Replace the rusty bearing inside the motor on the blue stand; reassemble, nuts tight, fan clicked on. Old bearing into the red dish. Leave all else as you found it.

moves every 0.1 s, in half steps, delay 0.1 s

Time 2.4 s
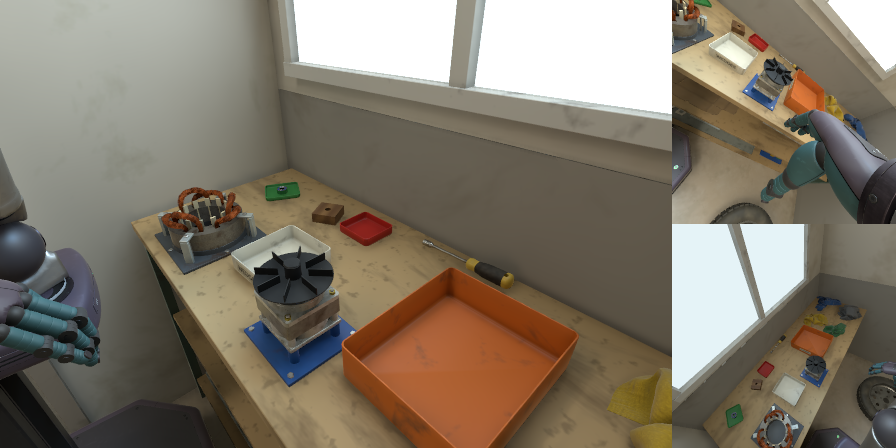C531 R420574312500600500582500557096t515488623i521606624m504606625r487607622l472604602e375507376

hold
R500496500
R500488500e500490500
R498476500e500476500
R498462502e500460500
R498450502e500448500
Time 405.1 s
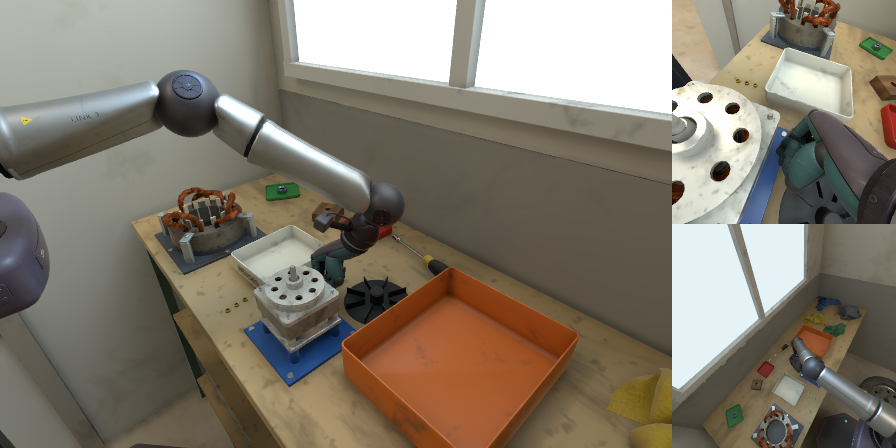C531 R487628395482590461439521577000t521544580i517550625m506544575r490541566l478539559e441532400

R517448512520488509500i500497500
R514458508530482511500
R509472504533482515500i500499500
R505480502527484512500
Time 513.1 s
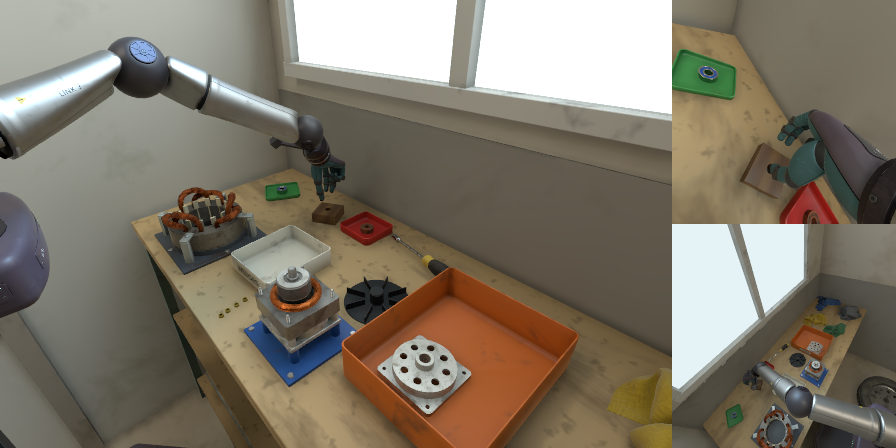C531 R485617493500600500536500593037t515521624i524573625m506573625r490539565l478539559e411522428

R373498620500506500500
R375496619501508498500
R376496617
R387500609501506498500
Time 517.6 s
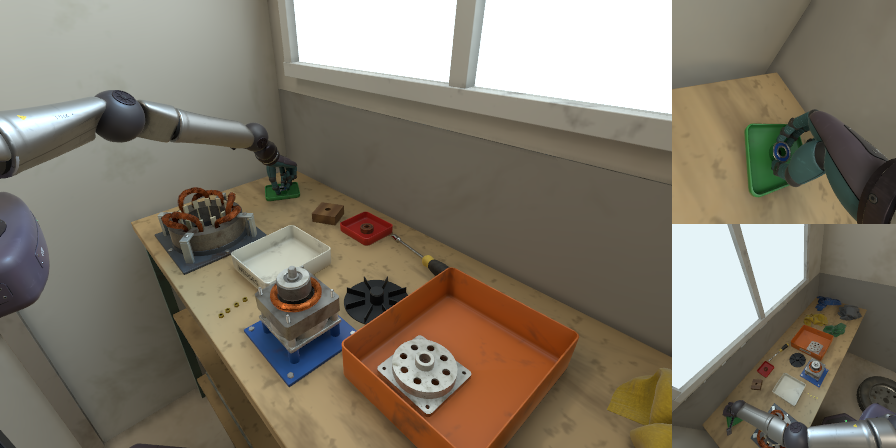C531 R449630528500600500542500591027t515526624i524567625m506568625r490540561l479539556e390545437

Rr500501497l500500498
hold
hold
R500494496m500486495r500501498l500501498
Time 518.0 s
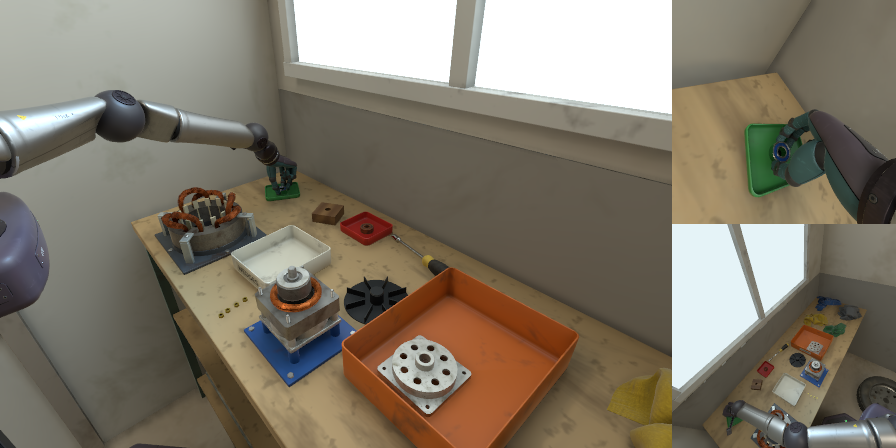C531 R449630528500600500542500591027t515526624i524567625m506568625r490541558l479539553e390545437

R500490496
R500484496
R500476496r499501499l500501499
R500456496e495464502
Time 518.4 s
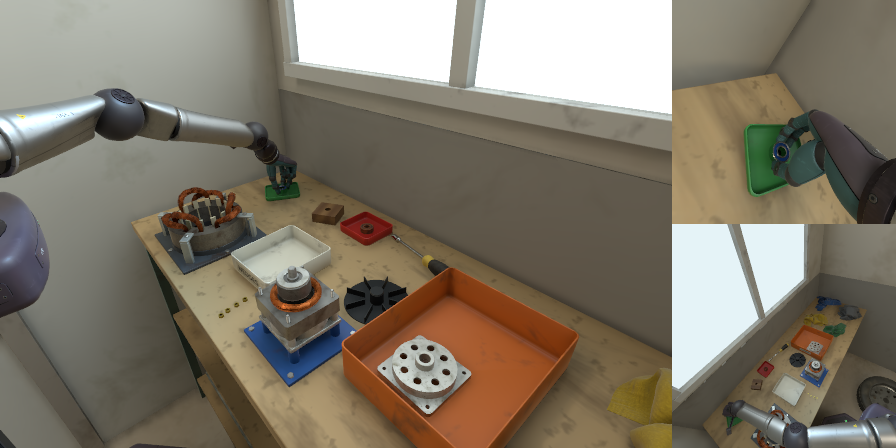C531 R450629528500600500542500591027t515526624i524567625m506568625r490541557l479540552e390544437

R501434489502502501500t502526491i498487496m500488495r499502499
R509418456t502520494i498490497m500490497l500501500
R515416414502504501500
R522428374500506500500t503522493i498489497m500489496
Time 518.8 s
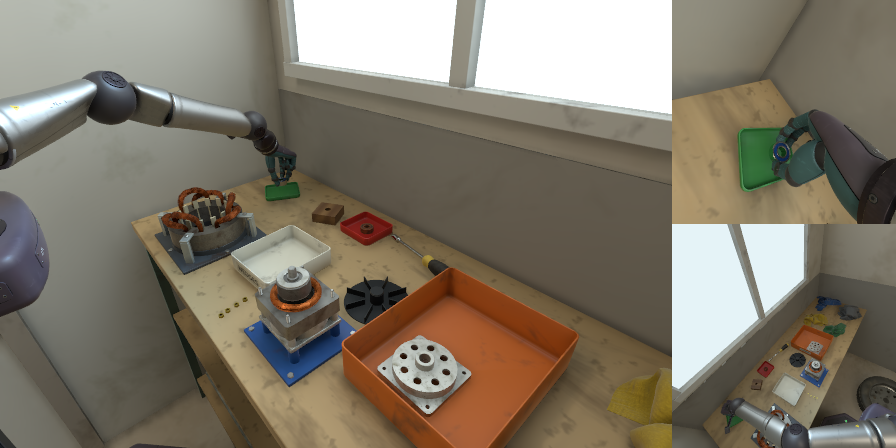C531 R450620526500600501543500590027t514526624i524567625m506568625r490543556l478542551e388536438

R523442348500506500500t503525492i498487496m500488495
R524452335498506499500t503527491i498485496m500486495
R525458329498506499500t503529489i497485495m500485494e526362448
R527460325497506501500e534376441
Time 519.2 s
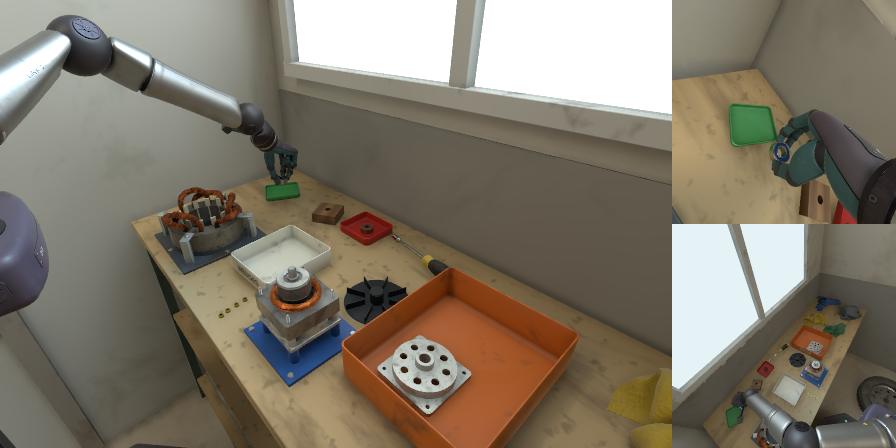C531 R455611504500600501546499589027t514526624i524567625m506568625r490543556l478542551e385513435

R529460324499508502500m500486494e535388437
R529458324499508502500
R530458327
R530458327498506499500
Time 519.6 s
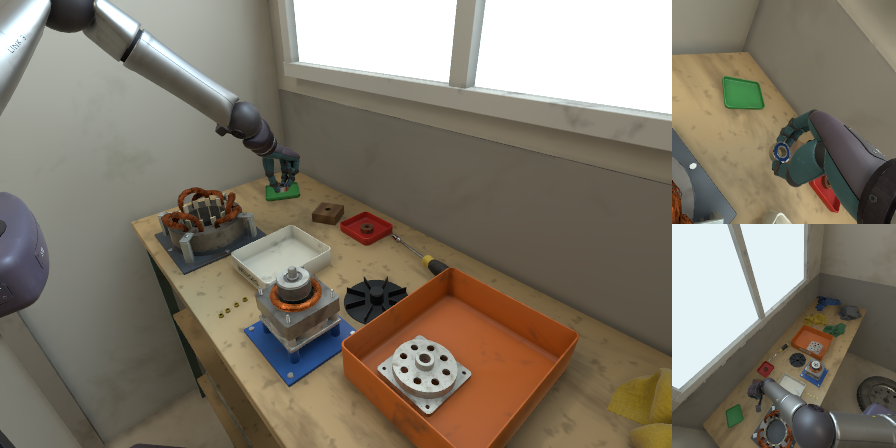C531 R459605479500600501550499587027t514526624i523567625m506568625r490543556l478542551e390494426

R532458328498508499500
R532458328500508500500e520444447
R530460327500508500500
R530460327500508500500
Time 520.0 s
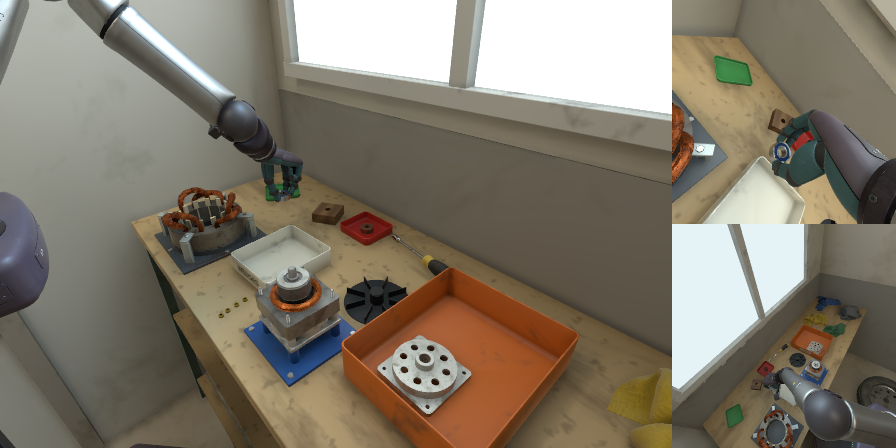C531 R464599453500600501553499585027t514526624i523567625m506568625r490543556l478542551e393483417

R530460327499508502500
R532458328499508502500
R532458328499508502500e535466443
R530458329e534472445
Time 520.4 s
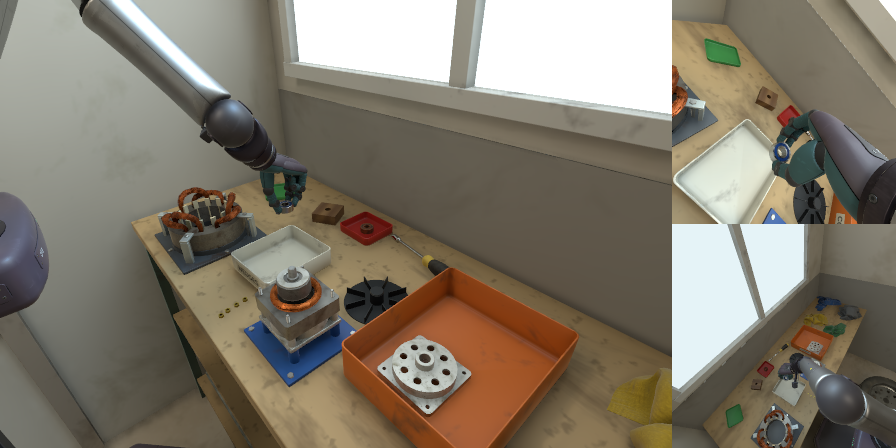C531 R469593428500600501556499583027t514526624i523567625m506568625r490543556l478542551e397476409

R530458329500506500500
R530460329500508500500
R530458329500508500500
R528460333500508500500
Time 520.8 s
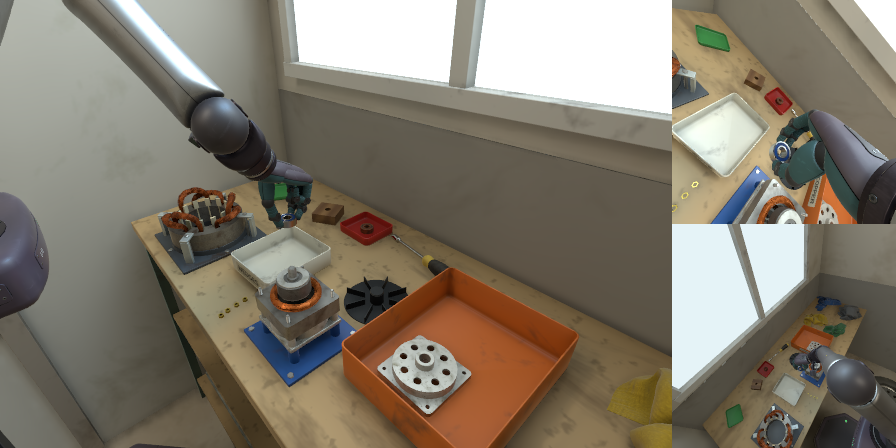C531 R473587402500600501559499581027t514526624i523567625m506568625r490543556l478542551e403472400

R527464345500506500500
R521482378
R516500413499504502500
R507510451
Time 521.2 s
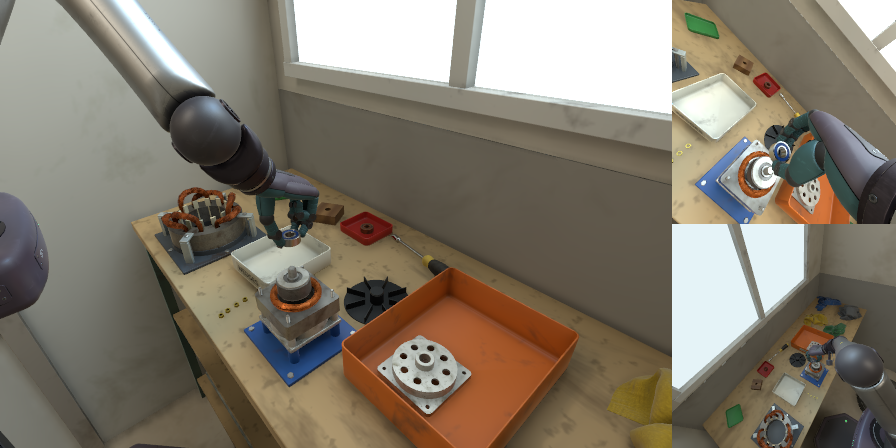C531 R477582380501600501562499579027t514526624i523567625m506568625r490543556l478542551e409470391

hold
hold
hold
hold
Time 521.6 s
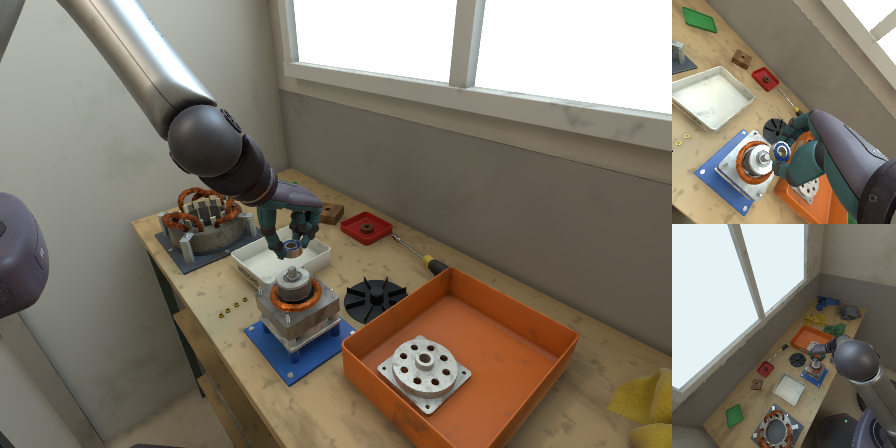C531 R478583376500600500562500578027t514526624i523567625m506568625r490543556l478542551e413472390

hold
hold
R498500499
R497500501
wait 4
R496510498501500498500
R495522498
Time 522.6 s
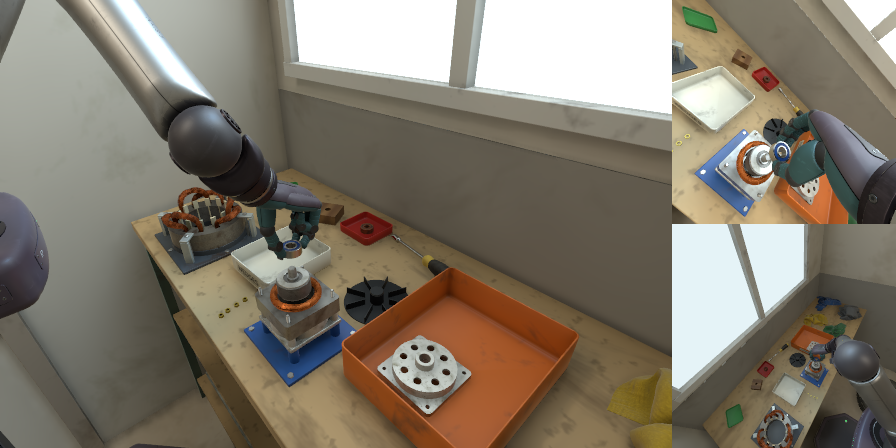C531 R478584376500600500562500578027t514526624i523567625m506568625r490543556l478542551e413472390

R493532497
R493534497501498498500
R495528498
R496522498t504528490
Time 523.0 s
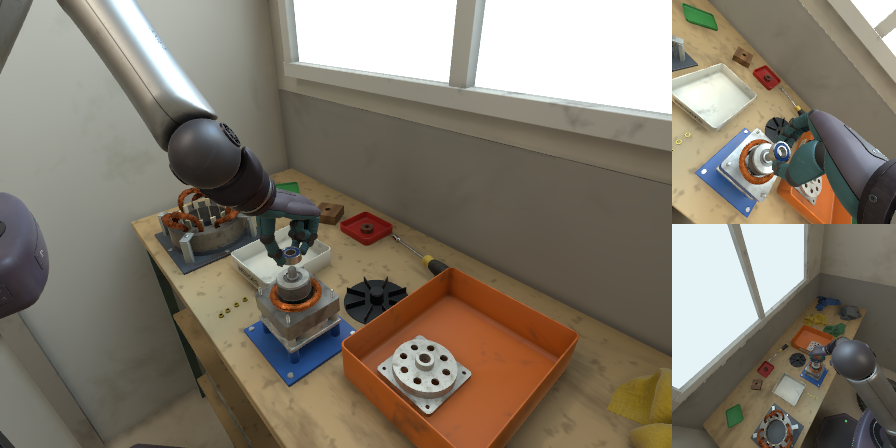C531 R477588376500600501562499578027t514526624i523567625m506568625r490543556l478542551e415473390

R498514499
hold
hold
R499500497
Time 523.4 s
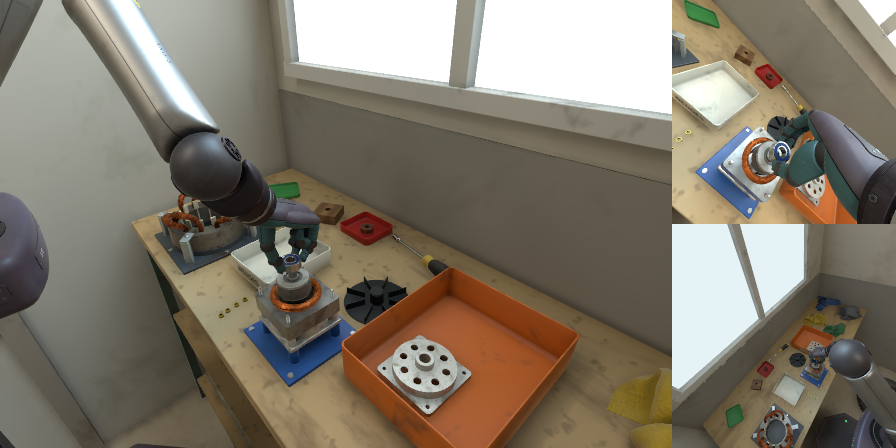C531 R477591376501600501562499579027t515526624i523567625m506568625r490543556l478542551e417475390

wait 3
R498500499
hold
R498502499
R498504499
hold
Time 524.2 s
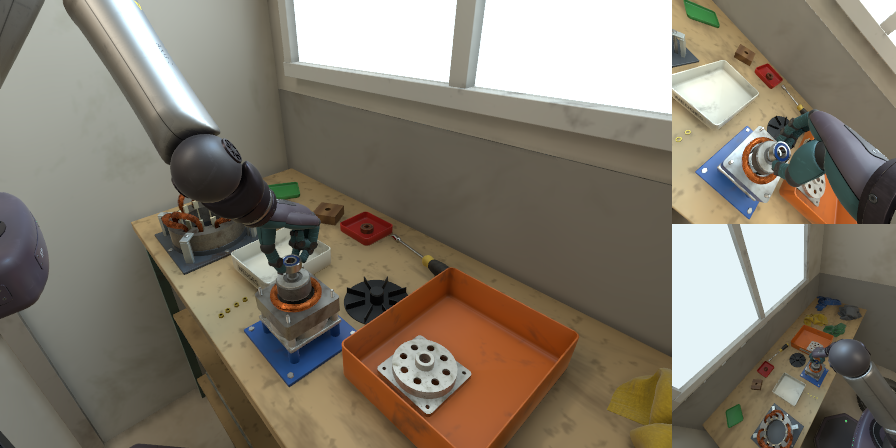C531 R477591376501600501562499579027t515526624i523567625m506568625r490543556l478542551e418475390

R499504497
R499504497
hold
R498504499
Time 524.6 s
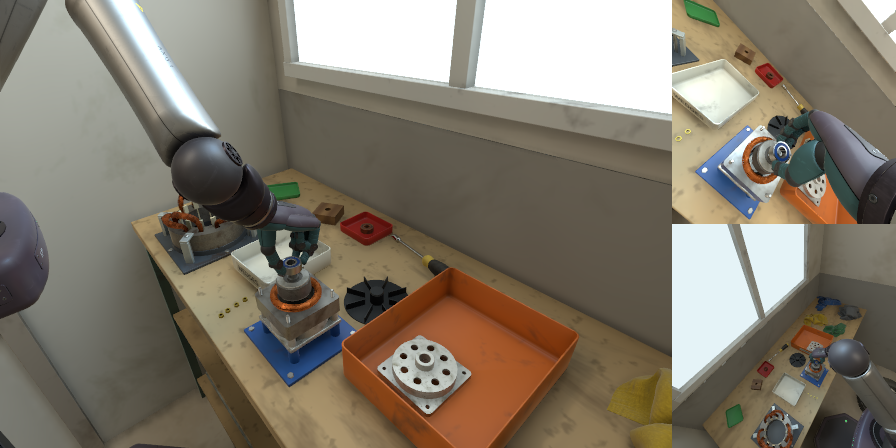C531 R477592376501600501562499579027t515526624i523567625m506568625r490543556l478542551e418476390

R498504499
R498506499
R498506499
R498508499
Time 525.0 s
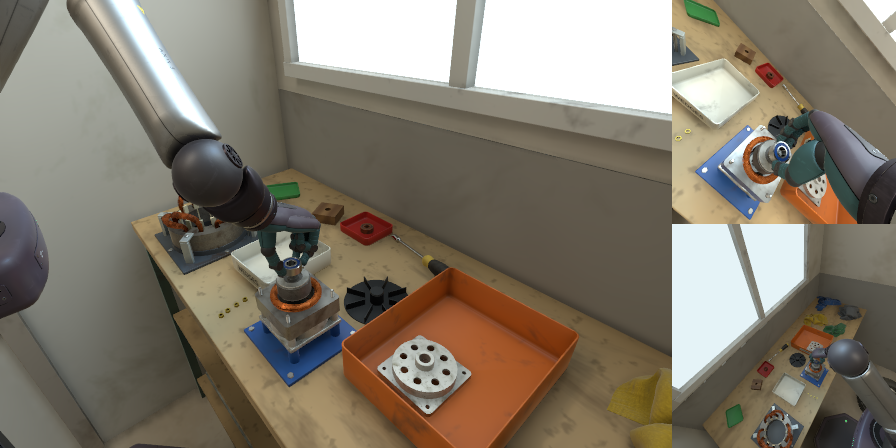C531 R477592376501600501562499579027t515526624i523567625m506568625r490543556l478542551e418476391

R498508499
R498510499
R498512499
R498512499
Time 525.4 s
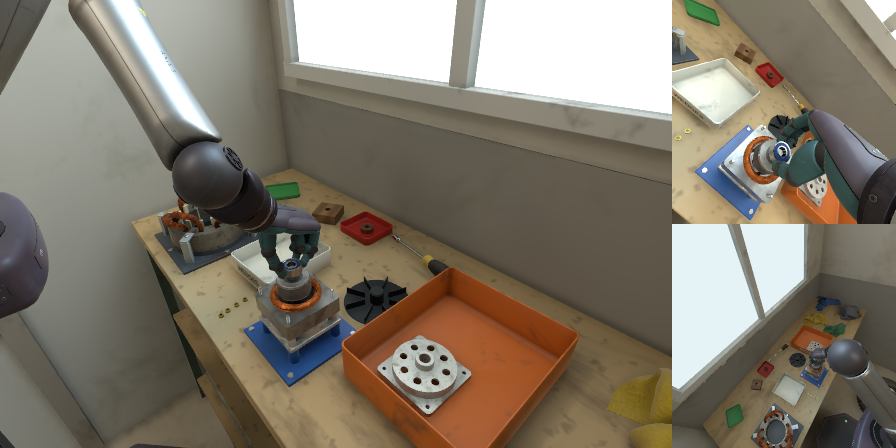C531 R477593376501600501562499579026t515526624i523567625m506568625r490543556l478542551e419477391

R499512497
R497514497e509514509
R497516497
hold
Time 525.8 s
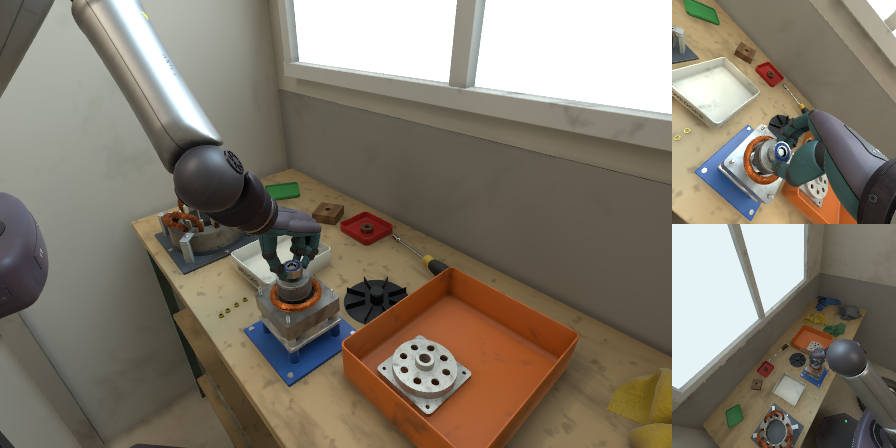C531 R477594376501600501562498579026t515526624i523567625m506568624r490543556l478542551e420478391

hold
hold
R498510499
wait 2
R499498497500500500500
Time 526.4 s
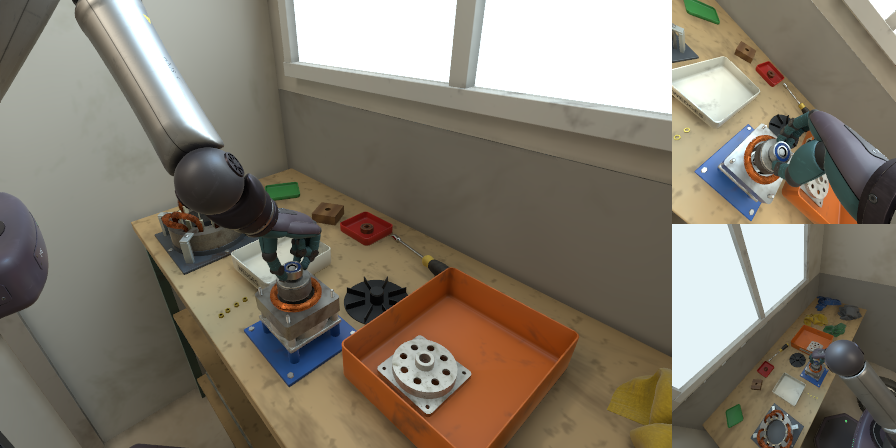C531 R477595376501600501562498579026t515526624i523567625m506567624r490543556l478542551e420479392

hold
hold
hold
hold
hold
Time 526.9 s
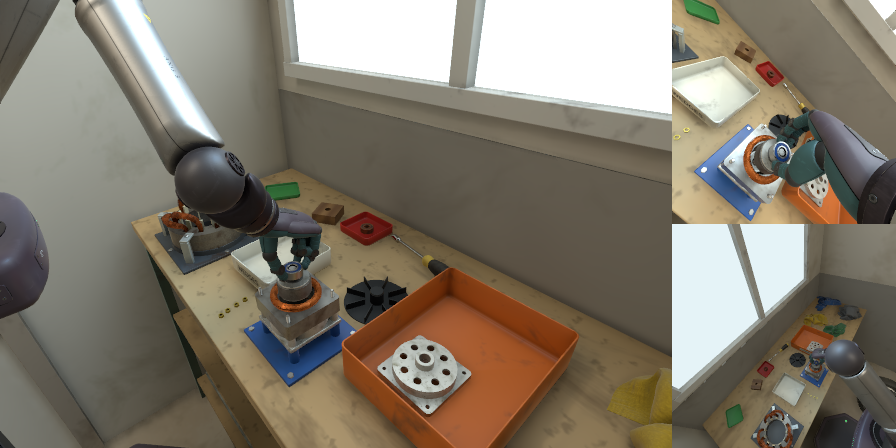C531 R478595376501600501562498579026t515526624i523567625m506568624r490543556l478542551e420478392

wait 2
Rt502529490
Rt501515496i499493498m500493498
Rt501500500i500499500m500499500
Rt500498500i500502500m500502500
Rt500496500i500504500m500504500
Rt500493500i500508500m500508500r500499502l500499501
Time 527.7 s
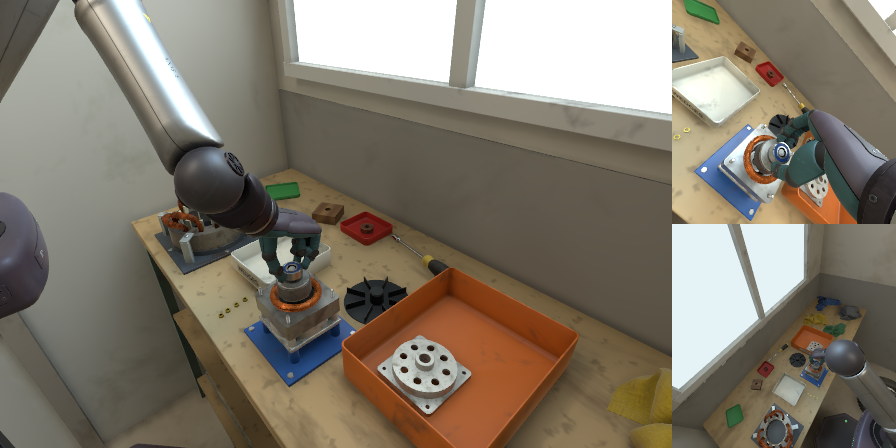C531 R477594376501600501562498579031t515523624i524568625m506569625r490543556l478542551e420478392

Ri500508500m500508500r501496503l501498505
Rt501497500i500504500m500503500r500499505l500499503
Rr500499504l501498505
Rr500501505l501499504
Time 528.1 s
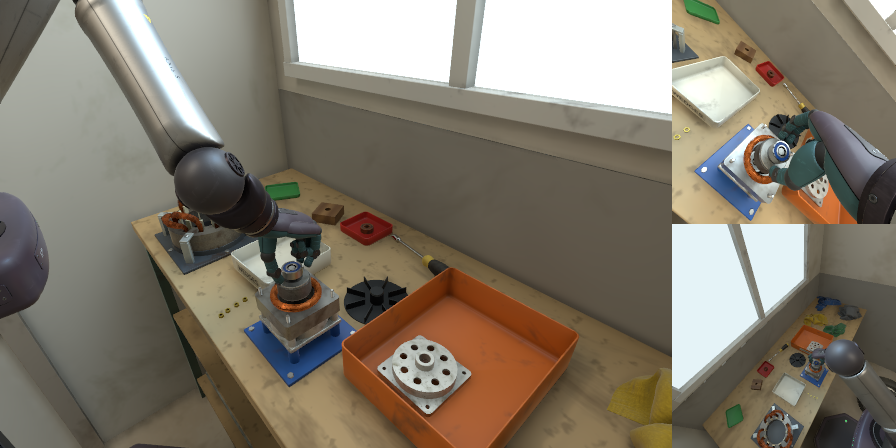C531 R477595376501600501562498579044t515517624i524576625m506576625r490541560l478540555e420478392

hold
Rr500501503
Rr500500502l500500502
R498496499
R498492499
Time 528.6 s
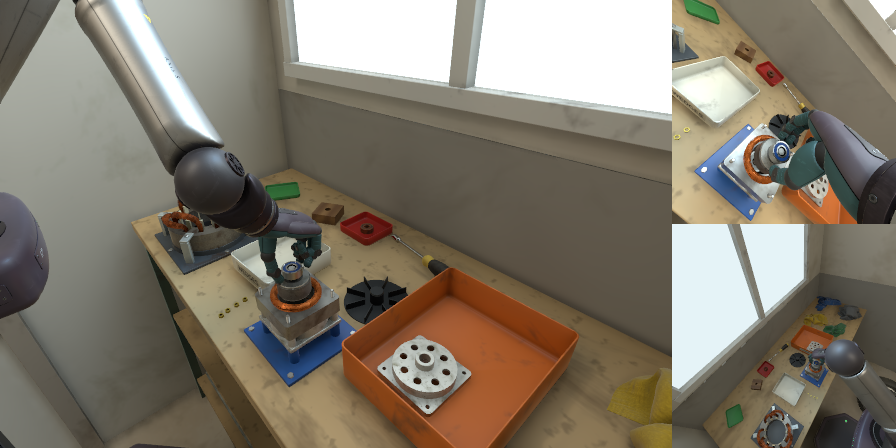C531 R477595376501600501562498579043t515518624i523576625m506575625r490541564l479539559e420478392

R498484499499500502500r500499501
R498478499
R499472497
R501468498
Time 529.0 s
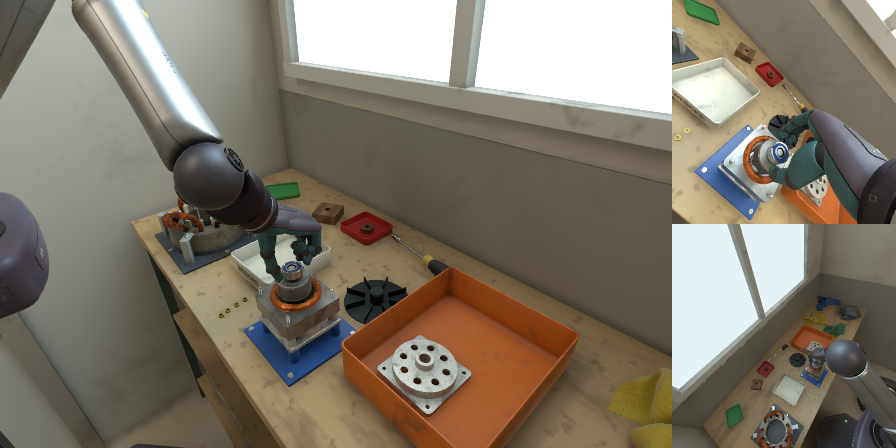C531 R477593376501600501562499579043t515518624i523576625m506575625r490540566l478539560e419477391

R501470498498500499500
hold
hold
hold
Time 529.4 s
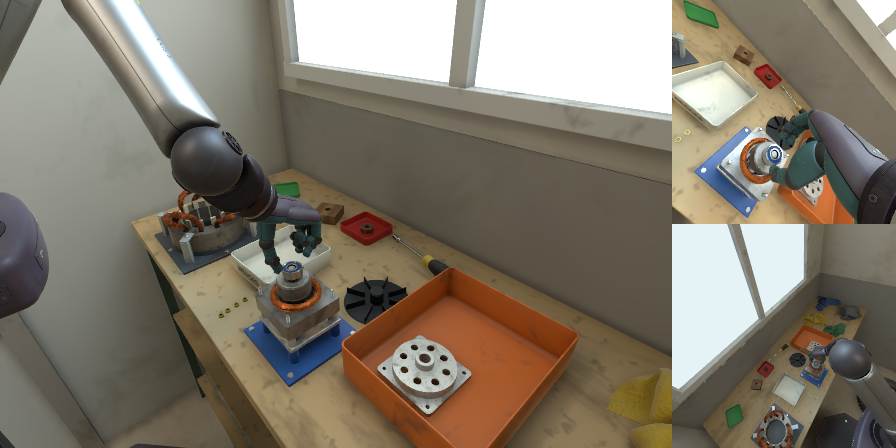C531 R478589376501600500562499579043t515518624i523576625m506575625r490540566l478539560e416475391

hold
hold
Rt500511500i500489500m500489500
R496500498501500503500
Rt500511500i500489500m500489500
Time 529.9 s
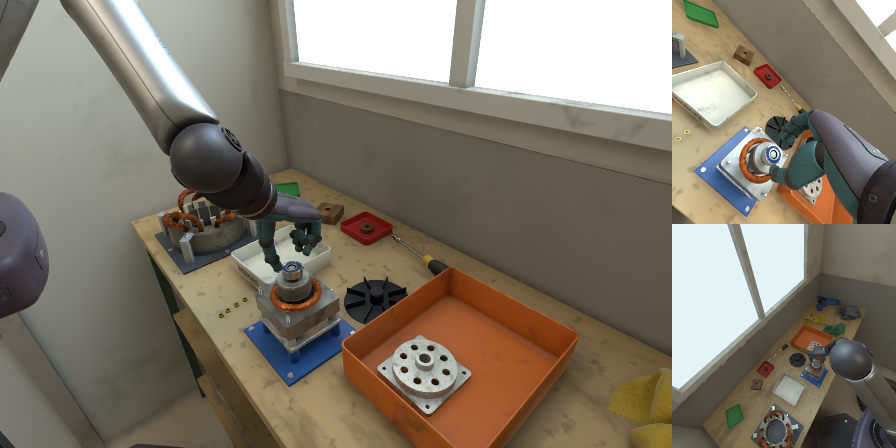C531 R478588376501600500562500579039t515520624i524573625m506573625r490540566l478539560e416474391

Rt500501500i500499500m501500500
Rt501510497i499496499m500496498r500500498l501500498
Rt500503500i500496500m500497500r499500500l501500500
Ri500497501r500500501
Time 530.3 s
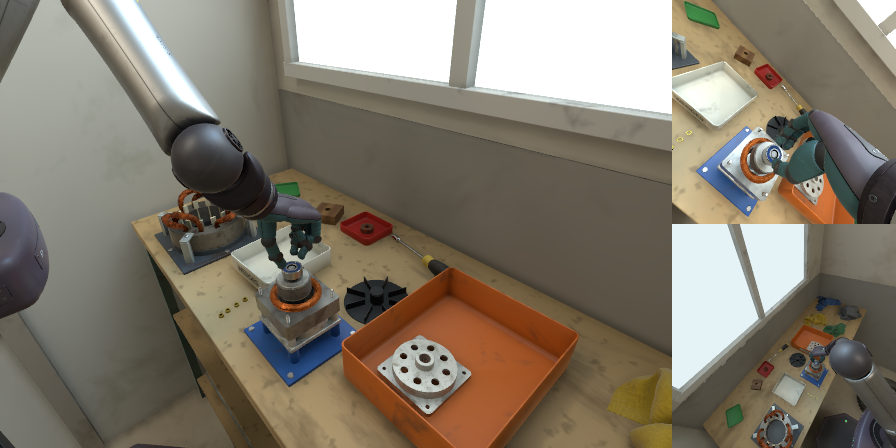C531 R477589376500600500562500579020t516530624i523565625m506565624r490540566l479539560e416474391

Rt499499502i501498501r500500501l500500501
Rt500506498i500497499m500497499l500500499
Rt501519494i499490497m500491497r500500497l500500497
Rt500499500i500501500m500500501r500501500l501500500
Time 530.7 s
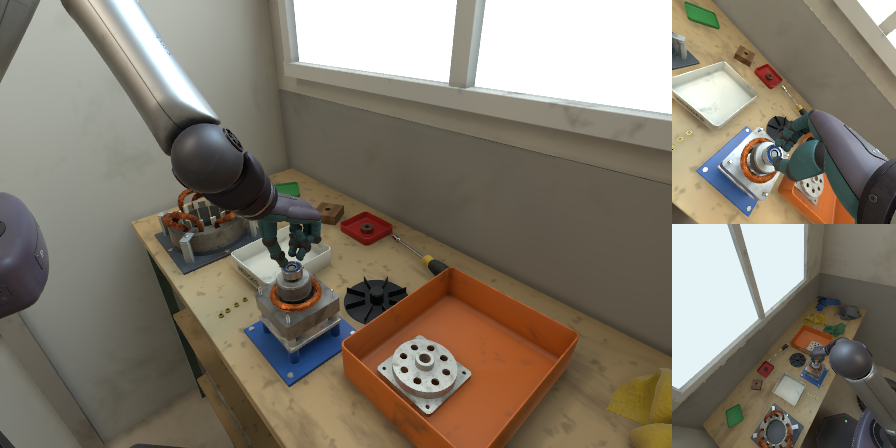C531 R477589376499600500562500579012t515533624i524560625m506561625r490540566l479539560e416474391

Rt499494502i500503501r500500501l500500501
hold
hold
R498500499
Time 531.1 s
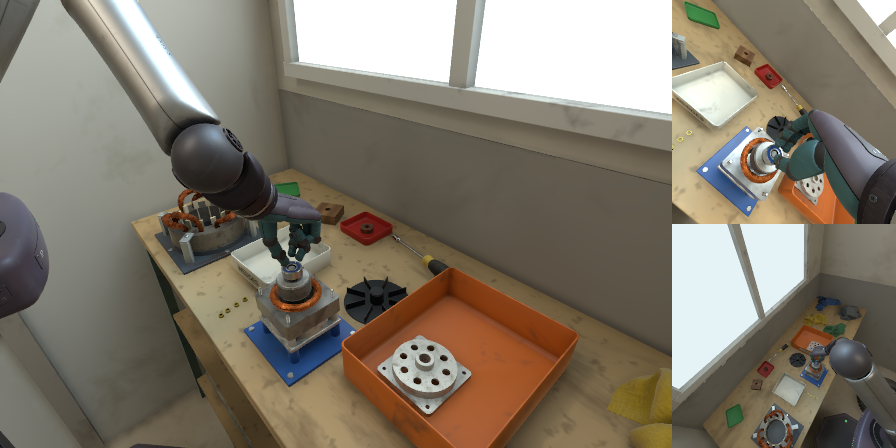C531 R477589376499600500562500579011t515534624i523560625m506560625r490540566l479539559e416474391

R498504499
R499508497
R499512497
R501512498
R498512499
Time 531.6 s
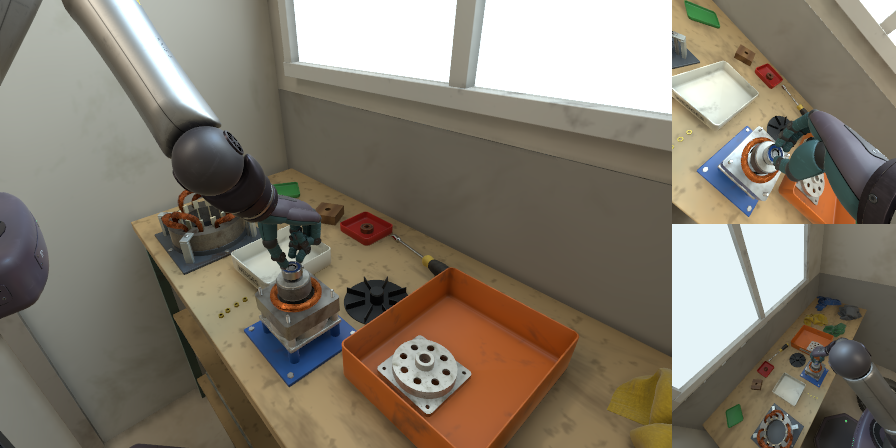C531 R477590376499600500562500579012t515533624i523560625m506560626r490540566l478539560e417475391

R498512499
R498512499
R498514499
R498516499
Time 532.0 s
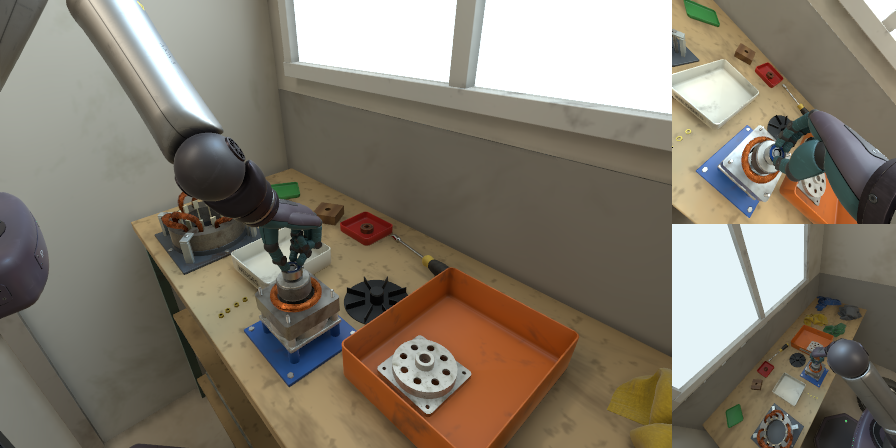C531 R478591376500600500562500579012t515533624i523560625m506560625r490540566l478539560e418476391

R496518498
R496522498t501501500
R497522497i501501500m501501500
R497524497
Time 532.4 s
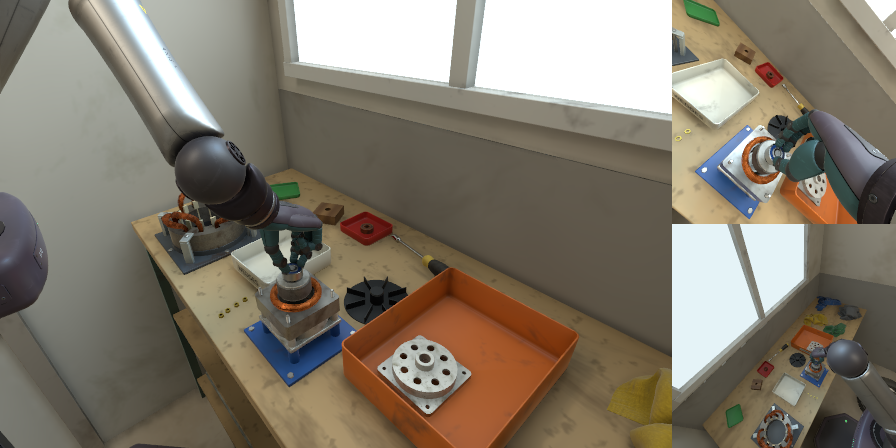C531 R478592376500600501562500579013t514532624i523560625m506560625r490540566l478539560e419477391

R497526497i501501501
R496528498
R495532498i500501501m500502501
R495536498
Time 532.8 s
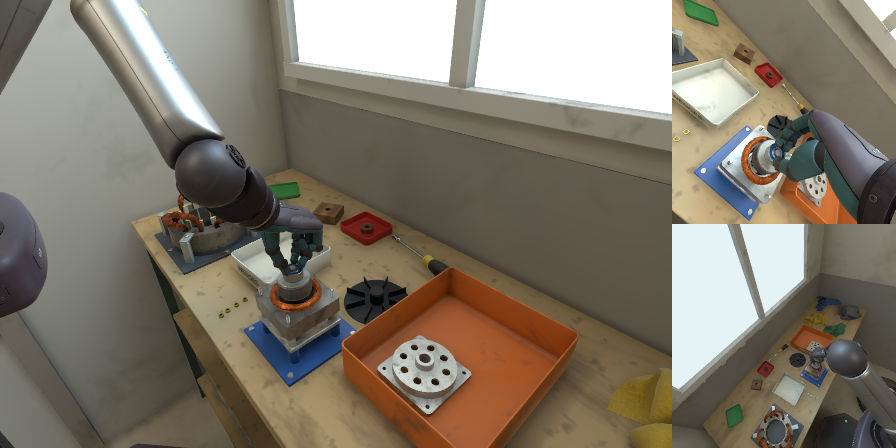C531 R478593376501600501562499578013t515532624i524560625m507560625r490540566l478539560e419477391

R503500499500500500500t501502500
hold
Ri500502502m500502502
hold
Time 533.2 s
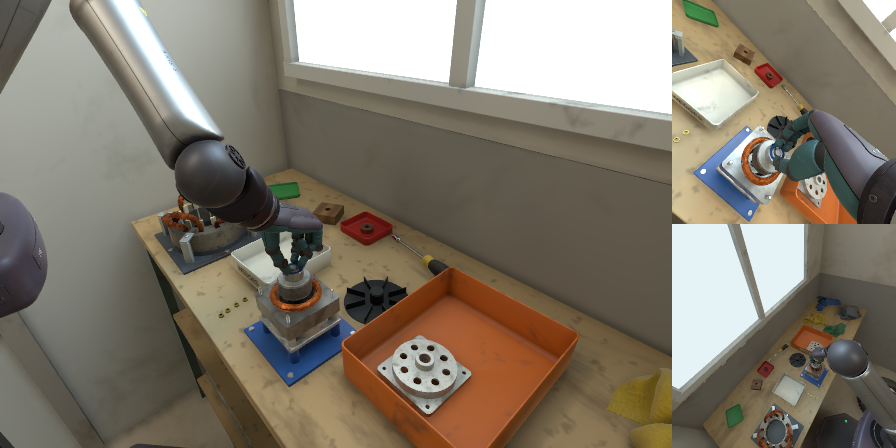C531 R478592376501600502562498578013t515533624i524561625m507561625r490540566l478539560e419477391

Rm499500500
hold
Rt500497500i500502499m500501499
R497500497t500483501i500515499m500513500
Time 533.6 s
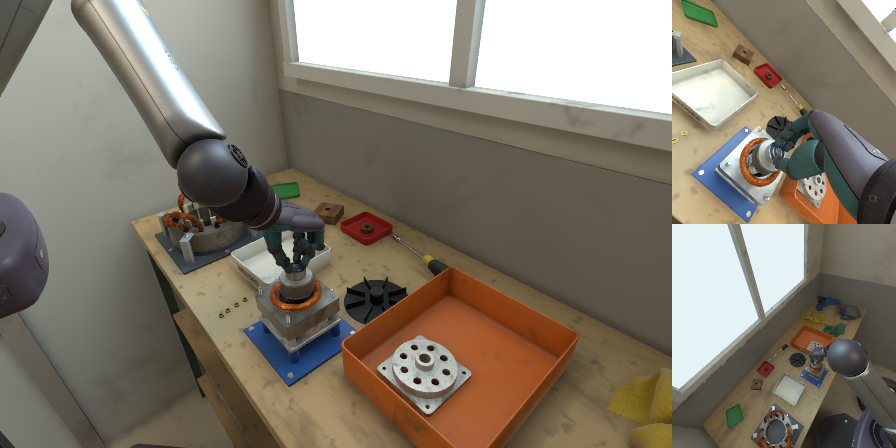C531 R479592376501600502562498578012t515535624i524562627m506562626r490540566l478539560e419477391

R497496497t500467499i499529498m500525500
R496488498t501458497i499534498m500528500
R498480499t500472497i500519499
R498474499t499493499i500505500
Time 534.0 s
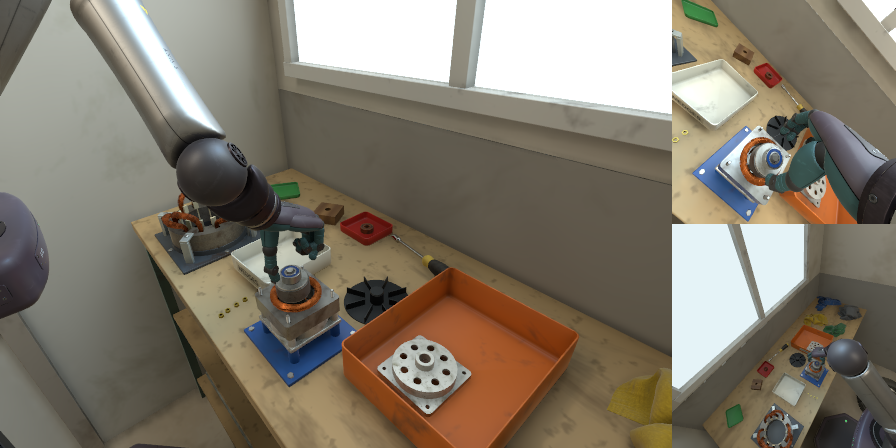C531 R478592376501600501562498578076t516499624i523593625m506588626r490540566l478539560e419477391

R498470499t499505502
R494468504493504492500t499507502
R489468510484506482500t500504501i500499500
R482478520471512467500
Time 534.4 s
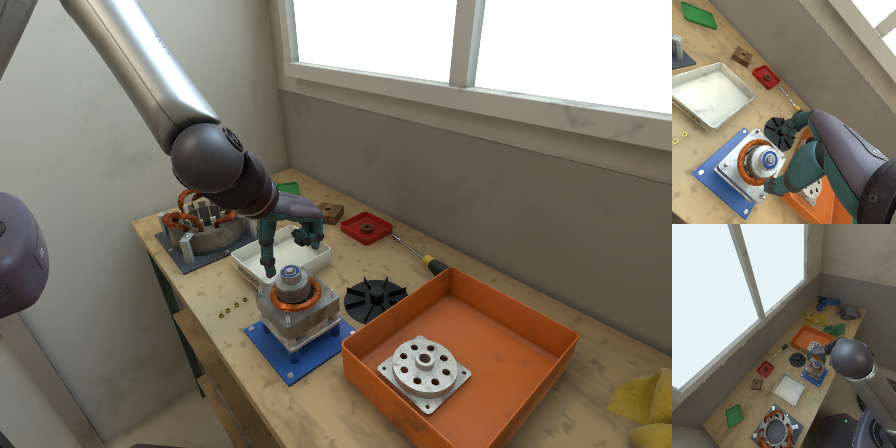C531 R478587376502600500563499578078t515500625i523593625m506593625r490540566l478539560e416474390

R475492526461516456500e396474560
R469506530453520450500e385504597
R463516527444522448500e371548643
R463518527440524448500e347604681
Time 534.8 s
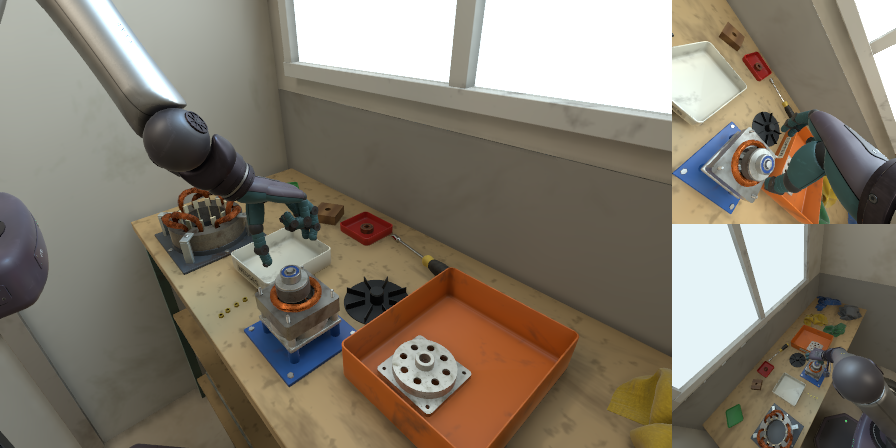C531 R476586380523595481568498573077t515501625i523592625m506593625r490540566l478539560e402470397

R466518526438524448500e324652694
R472520523448520454500e336670667
R482528516463512466500e373660625
R490528508479506477500e421620576
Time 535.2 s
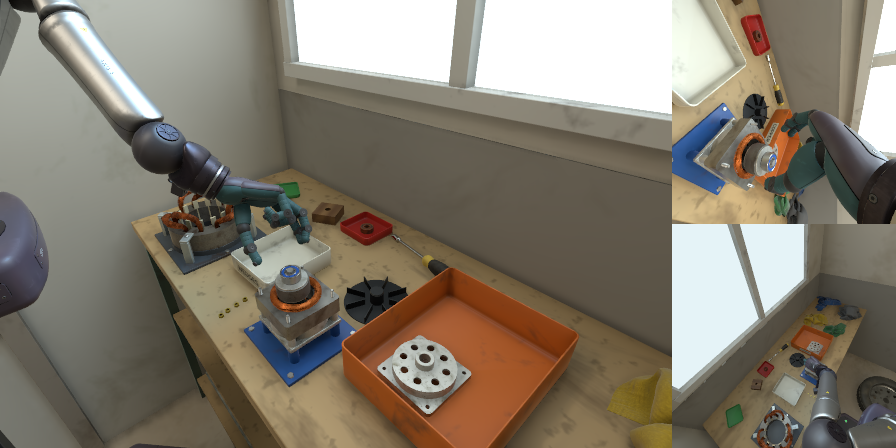C531 R472589383540577451576502564077t515501625i523592625m506593625r490540566l478539560e380486424

R497522501490502489500e462574540
hold
hold
hold
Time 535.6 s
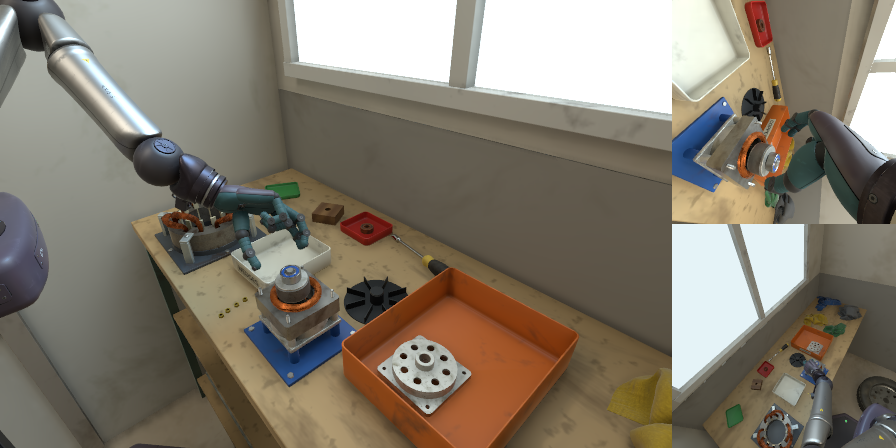C531 R471592384544571445578500563077t515501625i523592625m506593625r490540566l478539560e370501433

hold
R505510489503500499500
R511522476507500499500
R517534468510500498500
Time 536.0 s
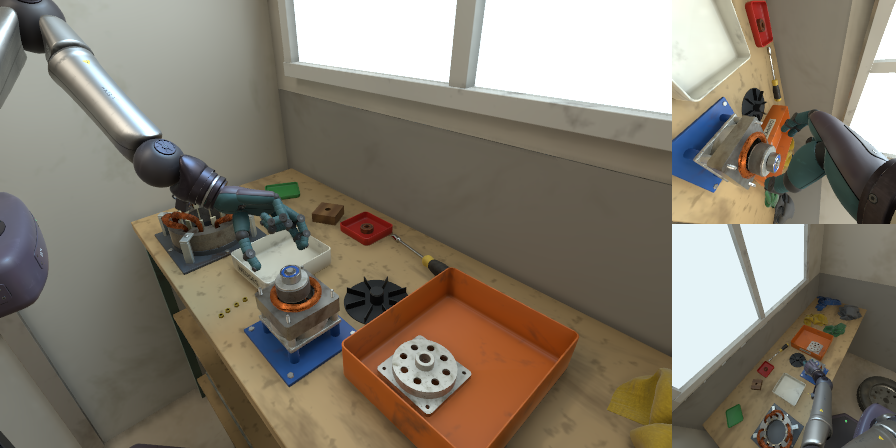C531 R472592383545571445578500563077t515501625i523592625m506593625r490540566l478539560e370502433

R519538463510500498500
R518538464
R516534470505500498500
R513528475
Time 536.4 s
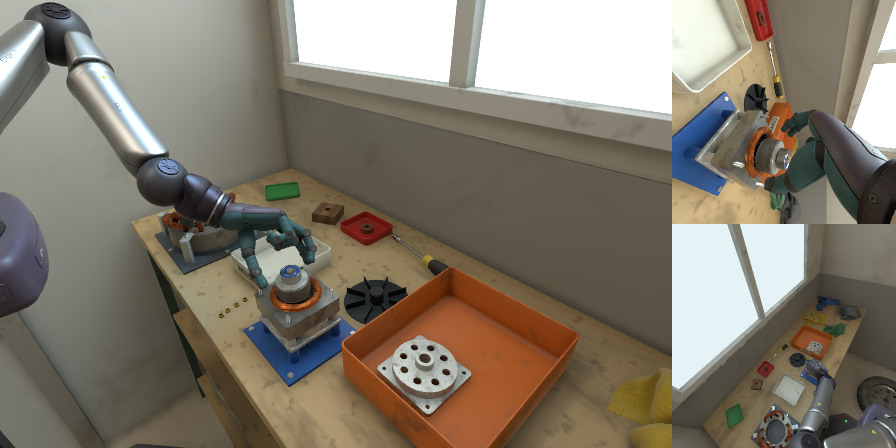C531 R475598379545573448578496563077t515501625i523592625m506593625r490540566l478539560e378508435

R514522480
R509516484
hold
hold
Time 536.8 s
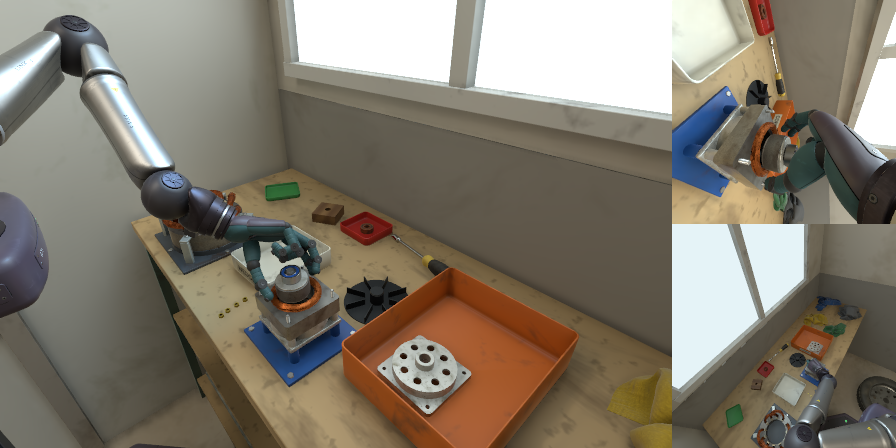C531 R476602376546573449578495563077t515501625i523592625m506593625r490540566l478539560e384513436

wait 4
R502498496
hold
hold
hold
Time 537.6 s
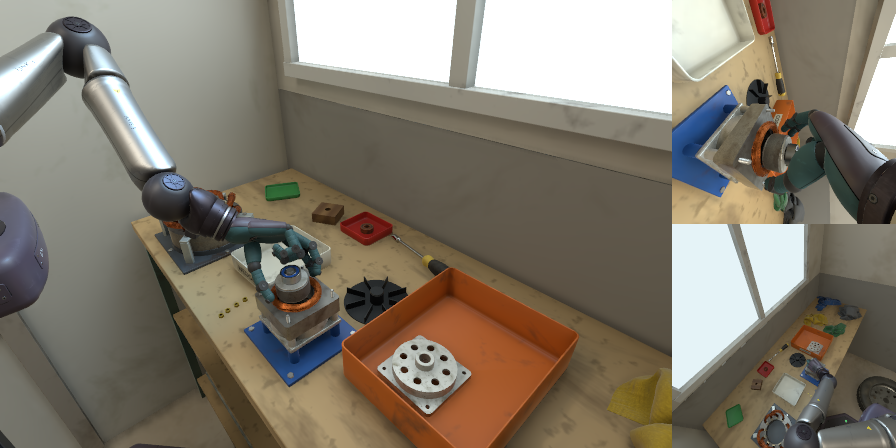C531 R477602376546573449578495563077t515501625i523592625m506593625r490540566l478539560e385514436

hold
Rt500504500i500494500m500495500
hold
Rt500504500i500494500m500495500
Rt500504500i500494500m500495500
Rt500504500i500494500m500495500
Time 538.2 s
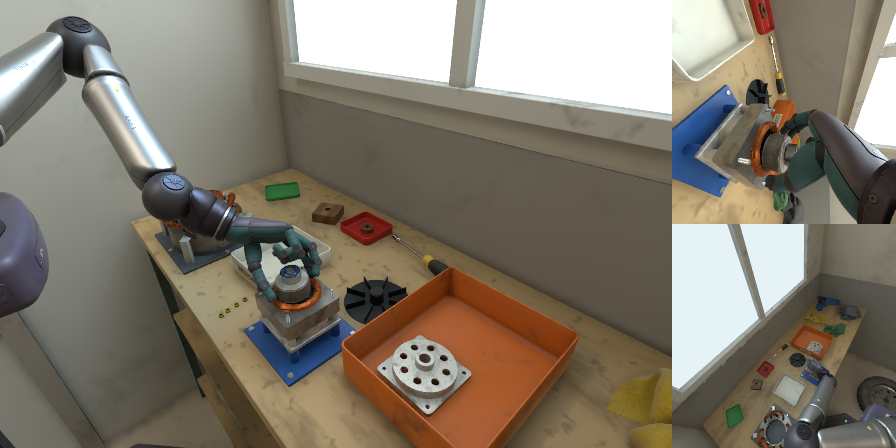C531 R477602376546573449578495563069t515504625i523587625m506588626r490540566l478539560e385513436

Rt500504500i500494500m500495500
Rt500504500i500495500m500495500
Rt500504500i501500500m500495500
Rt500504500i500501500m500495500
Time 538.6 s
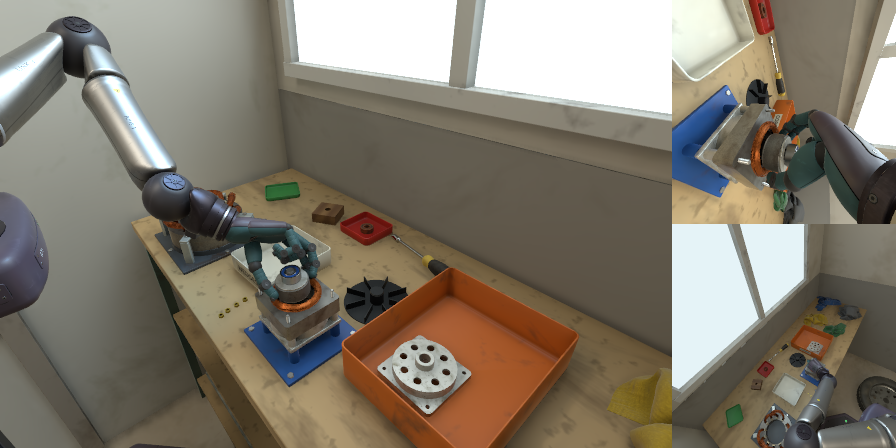C531 R477602376546573449578495563058t515509625i523581625m506582626r490540566l478539560e385513436

Rt500499500m500495500
Rt500505500i500496500m500497499
Rt501520497i499489499m500491497r500500497l500500498
Rt502533493i499483498m500485495l501500497
Rt502536491i498482497m500483495r500500497
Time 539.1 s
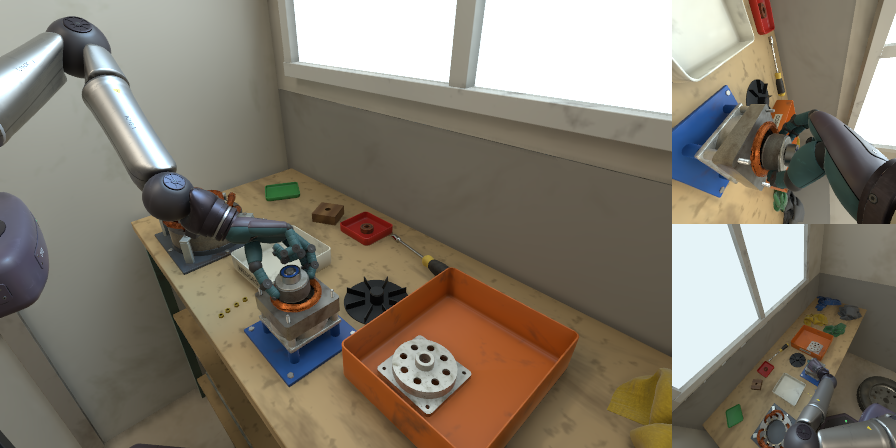C531 R477602376546573449578495563054t515511625i524581625m506579626r490540566l478539560e385513436

Rt502536491i498480497m499481495r500500497l501501497
Rr500500497
Rr500500497l500500498
Rt503536490r500500497l500500498
hold
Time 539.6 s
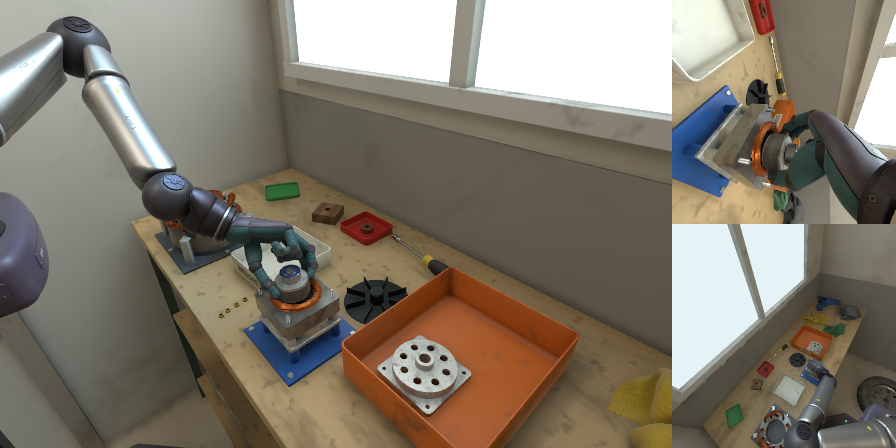C531 R477602376546573449578495563050t515513625i523579625m505577625r490540560l479540555e385513435

Rr500501497l500501498
hold
R500494500499500502500
R501484503495500502500r500501499l500501498
R502464505493500501500
